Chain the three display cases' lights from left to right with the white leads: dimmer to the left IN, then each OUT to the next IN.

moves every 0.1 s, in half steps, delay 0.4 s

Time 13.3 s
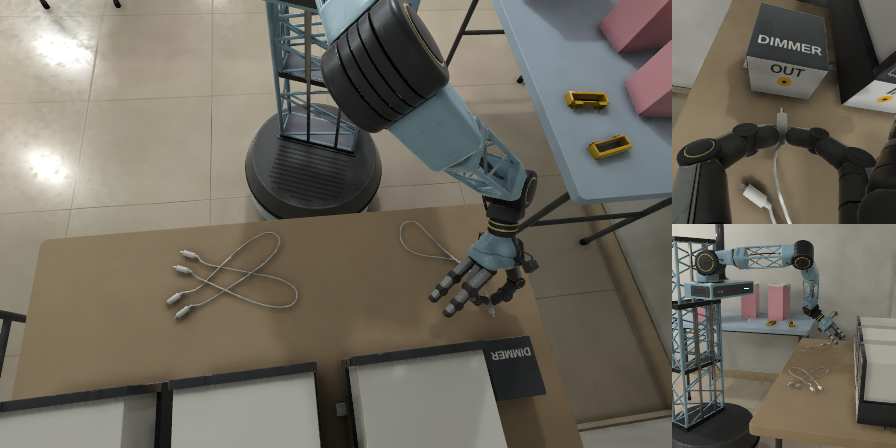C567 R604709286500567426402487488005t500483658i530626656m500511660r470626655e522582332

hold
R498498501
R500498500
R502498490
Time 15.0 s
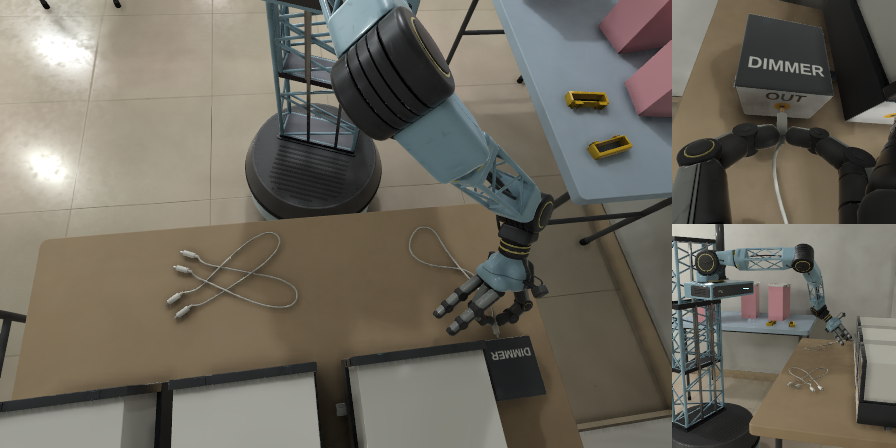C567 R606710276497568427401487491005t500483658i530626656m500511660r470626655e523585332

R499500489
R498500488
R497500486
R499500485
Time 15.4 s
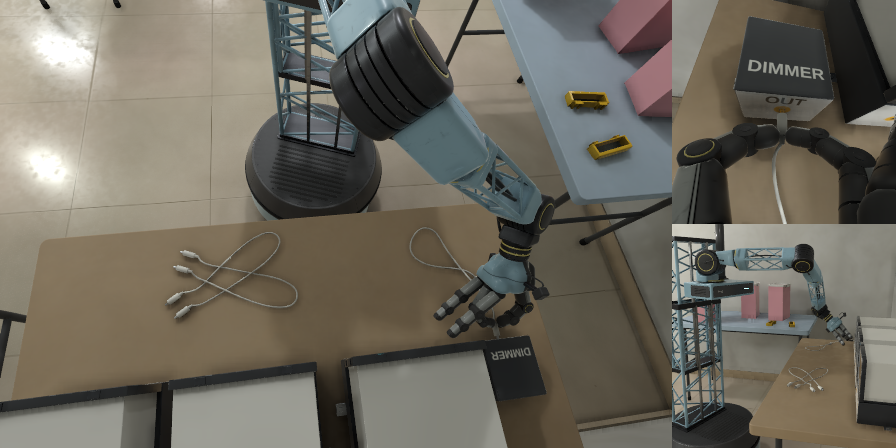C567 R606710275497568427401487491005t500483658i530626656m500511660r470626655e523585332

R500498482
R500500482
R498500483
R499500485
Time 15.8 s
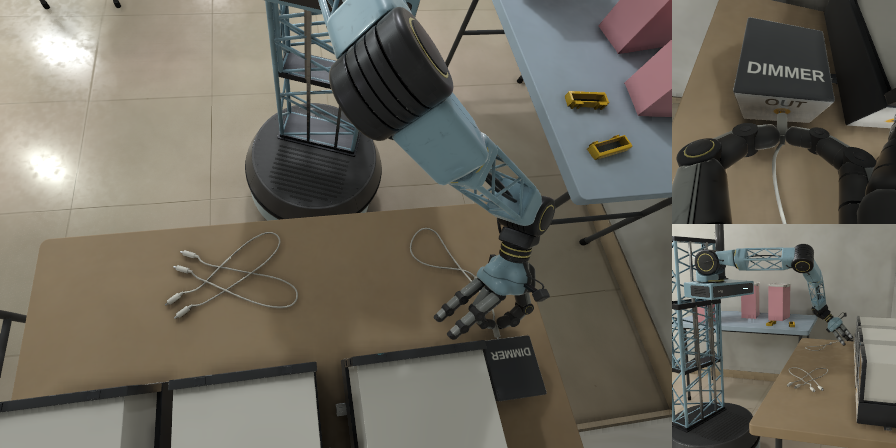C567 R606710274498568427401487491005t500483658i530626656m500512660r470626655e523585332

hold
hold
hold
R496500493
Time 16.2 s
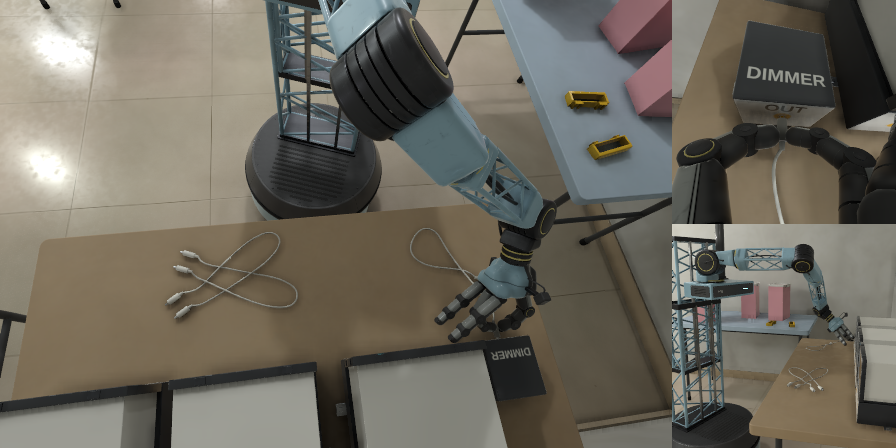C567 R607710272498568427401487491005t500483658i530626656m500512660r470626655e523586332

hold
R497500495
R496500505
R493500517
R493502535
R493506547497500499500
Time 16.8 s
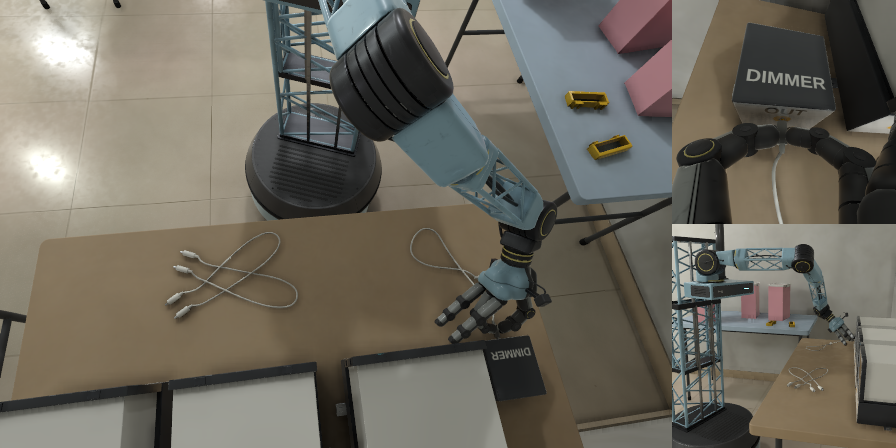C567 R607710272498568427401487491005t500483658i530626656m500511660r470626655e523586332

R495518543496500500500
R497530533496500500500
R499534519
R500530509
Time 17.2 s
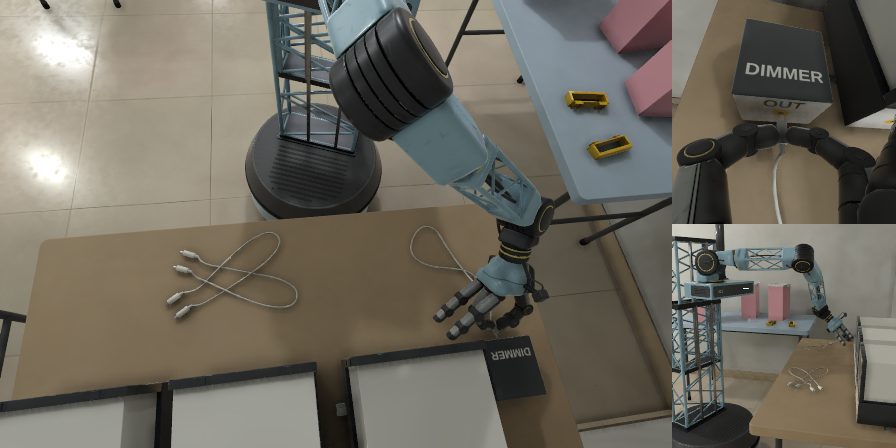C567 R606710277498568427401487491005t500483658i530626656m500511661r470626655e523585332

R501522502
R501516502
R498508501
hold
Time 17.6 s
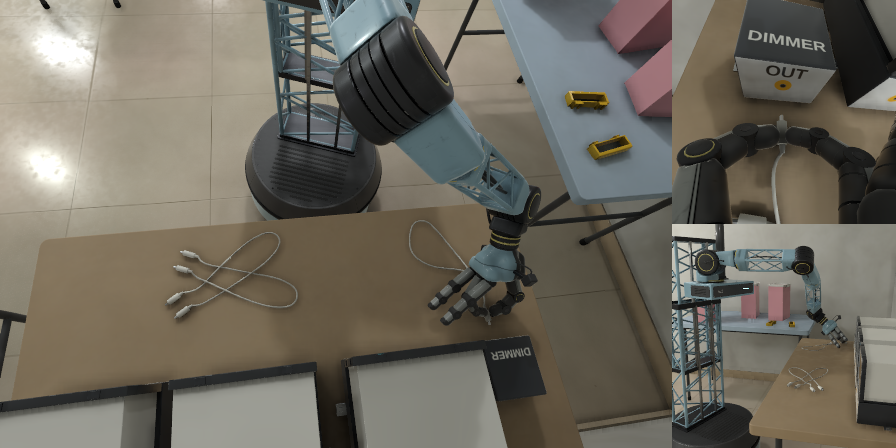C567 R605716282498566425401487492005t500483658i530626656m500511661r470626655e525590332

hold
hold
hold
Rt500507496m500489494
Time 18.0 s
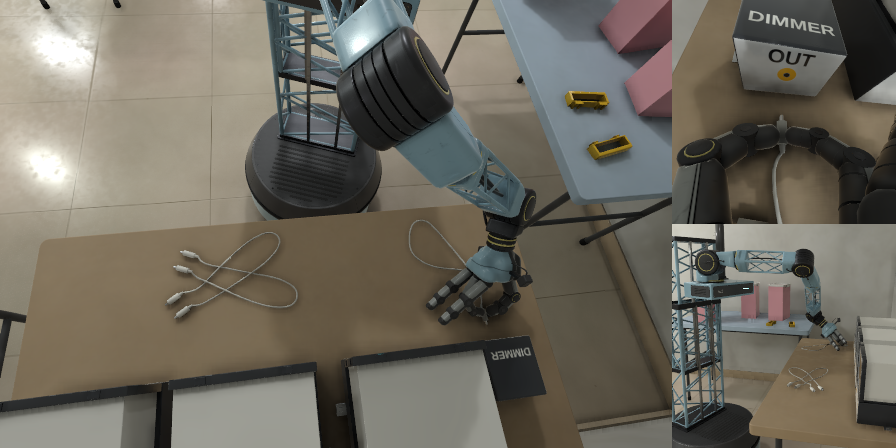C567 R605719283498566425401487491005t500483658i530626656m500511661r470626655e525591333

Rt500499500m500499500
Rm500501500
Rt500499500
R500500500t500498500m500502500
Rm500503500
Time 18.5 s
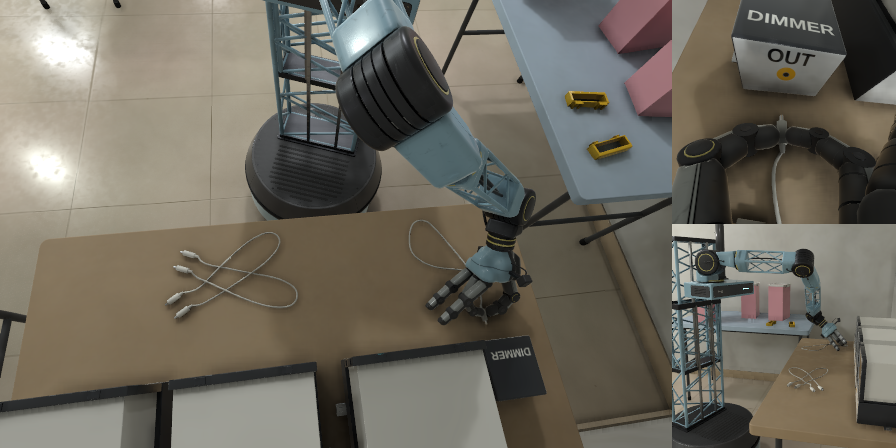C567 R605719283498566425401487491005t500483658i530626656m500511661r470626655e525591333

Rt500495500m500507500r500499501
Rt500493500i500499501m500509500
Rt500495500
Rr500499501
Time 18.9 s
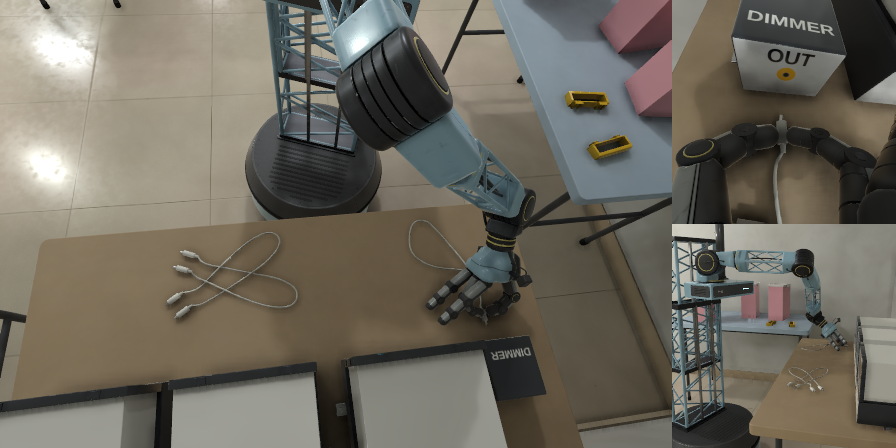C567 R605719282498566425401487491007t500482658i530626656m500513661r470626655e525591333

Rm500501499
hold
hold
Rt500501500
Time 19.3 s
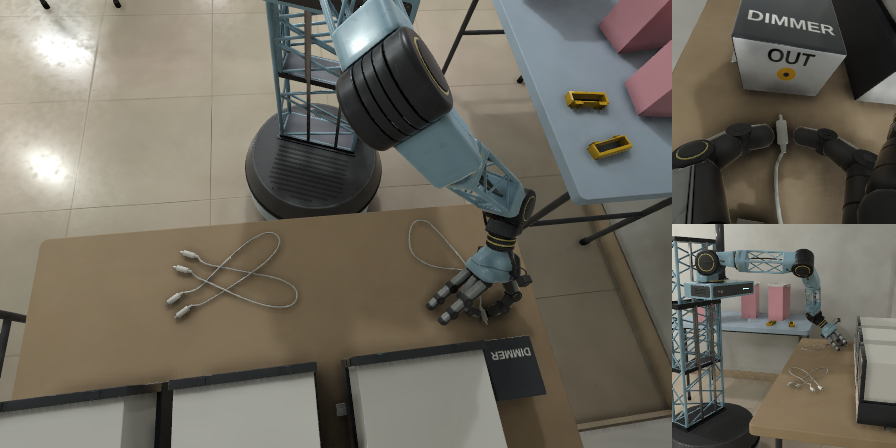C567 R605719282498566425401487491022t500476658i530625657m500521661r470626656e525591333

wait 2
R499498503
R498496505
R497498508
R497502508
R497506508
R497508506
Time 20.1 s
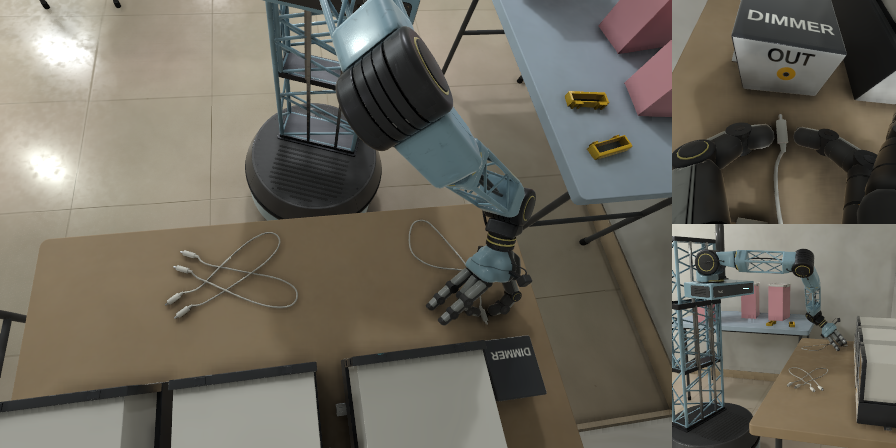C567 R605719283498566425401487491021t500477658i530625657m500521660r470625657e525591332

hold
R499504503
hold
Rt500499500
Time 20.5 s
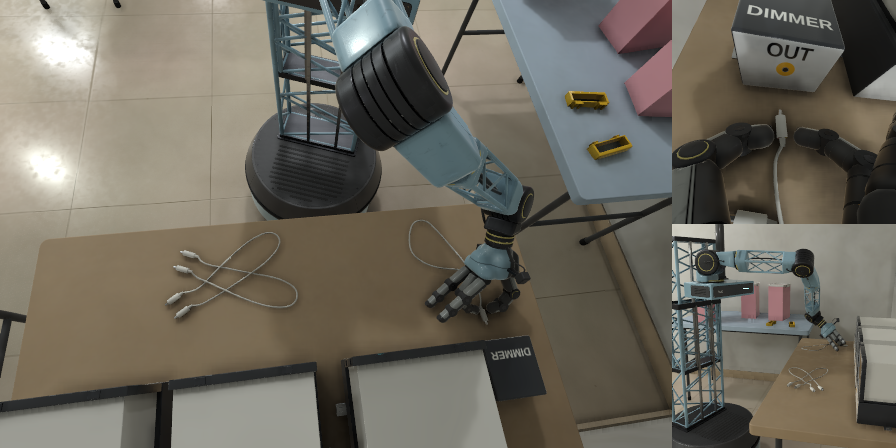C567 R605719284498566425401487492021t500477658i530625657m500521660r470625657e525591332

Rt500501500m500498500
R499504503t500504500m500495500
Rt500504501
R497504504t500504501m500495500
Rt500503501m500495500
R498504501t500503500m500495500
Rt500503500m500495500
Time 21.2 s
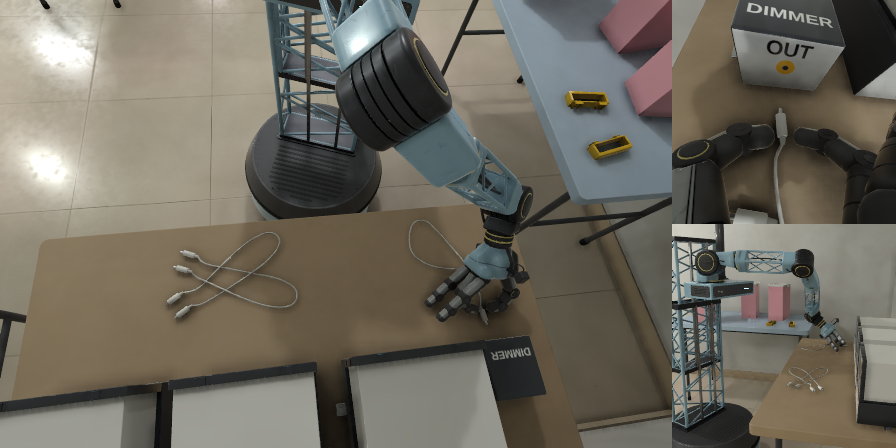C567 R605719285498566425401487492016t500479657i530625657m500518660r470625657e525592332

Rt500504500m500495500
Rt500500501m500499500
Rt500503498i500498501m500493496r500497503
Rt500507495i500495504m500485490r500494506
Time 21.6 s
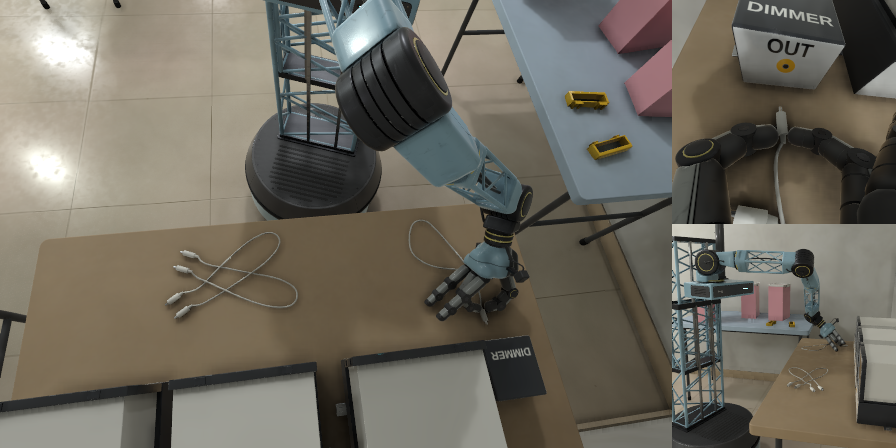C567 R605720285498566425401488492008t500482658i530625657m500514660r470625657e525592332

Rt500511493i500493506m500480486r500493506
Ri500492506m500480487r500492507
Rt500513493i500492506m500479487
Ri500492506r500492506
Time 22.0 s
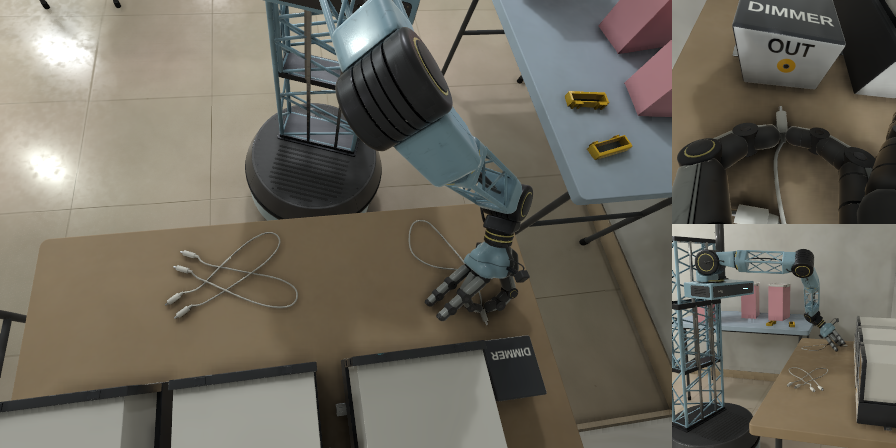C567 R605720285498566425401487492005t500483658i530624658m500512661r470625657e525592333

Ri500492505r500490508
Ri500492505m500480487
Ri500492505r500492506
Ri500492505r500490508
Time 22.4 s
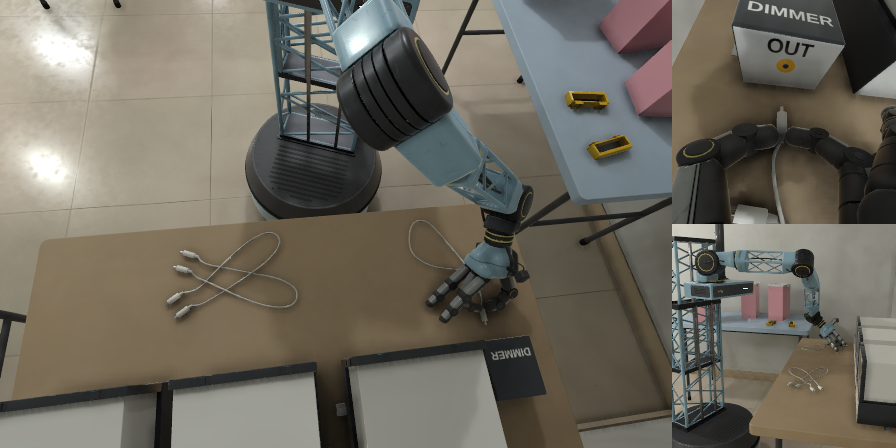C567 R605719285497566425401487492005t500483658i530615665m500511660r470622660e525592333

Rt500514492i500492505r500489508
hold
hold
Ri500512493r500507494
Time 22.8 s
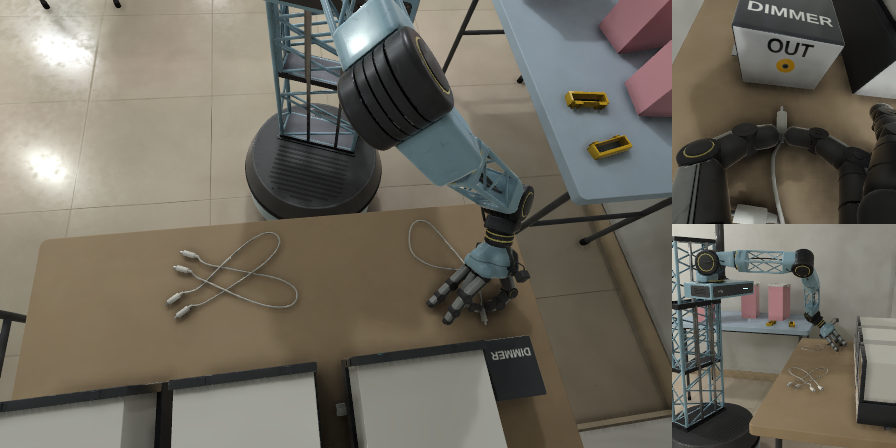C567 R605719285497566425401486492005t500483658i530606670m500511660r470619662e526591333

Ri500512493r500508493
Rt500513492i500512493r500509492
Ri500511492r500507494
Ri500509493r500502498
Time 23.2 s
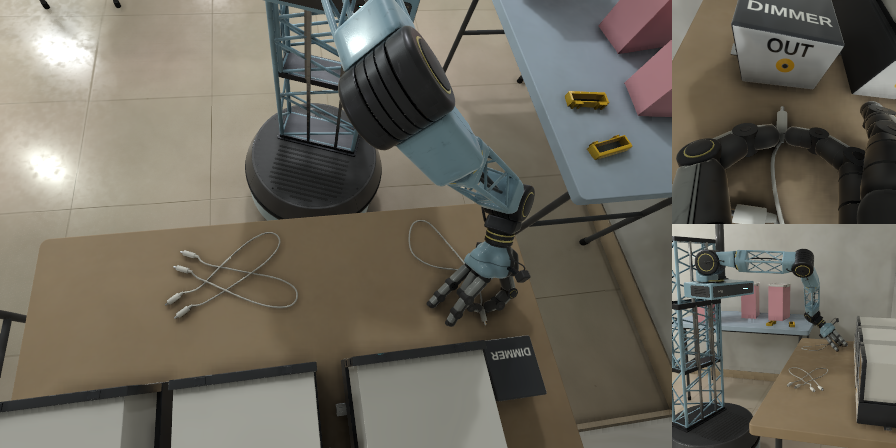C567 R604719285496566425401485492005t500483658i530599675m500511660r470618663e526591333

Rr500499501
Ri500508493r500498502
Ri500509493
hold
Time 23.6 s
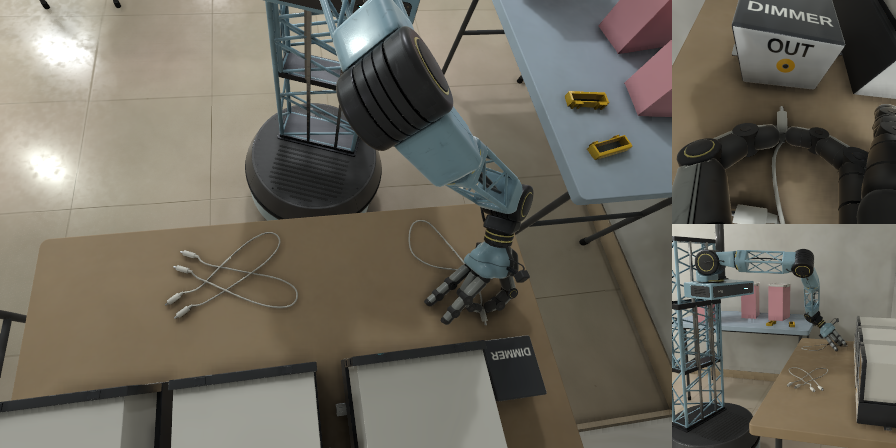C567 R605719285498566425401487492005t500483658i530613667m500511661r470626656e525592333

hold
R500492500
R500476500
R499462498
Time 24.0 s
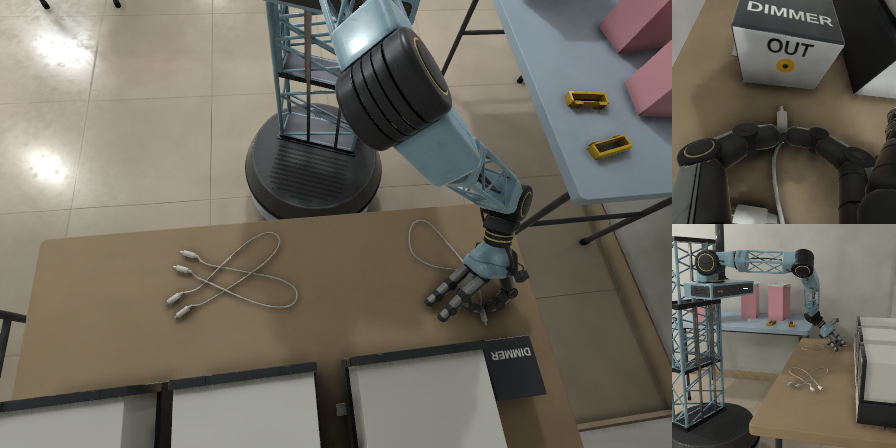C567 R605719285498566425401487491005t500483658i530622659m500511661r470625657e525592332

R499458498501500502500
R503466492
R507476487e493488499
R504488491
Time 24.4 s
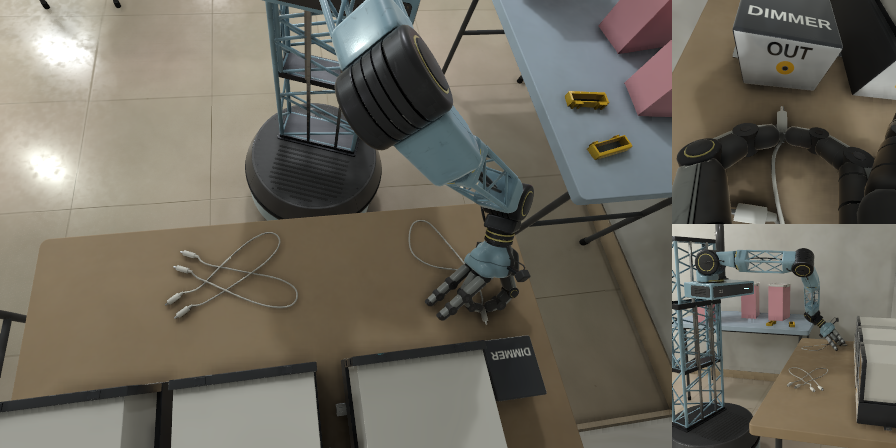C567 R605718285498566425401487491005t500483658i530625656m500511660r470625657e525590332

hold
hold
hold
R500502491502500499500
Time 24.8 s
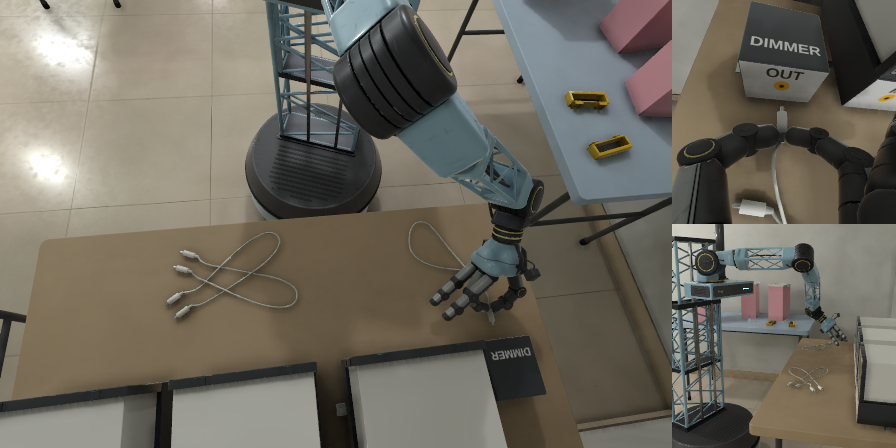C567 R605711284498567425401487491005t500483658i530625656m500511660r470625657e523585332

R502502483
R504500478
R504500478502500499500
R502500483
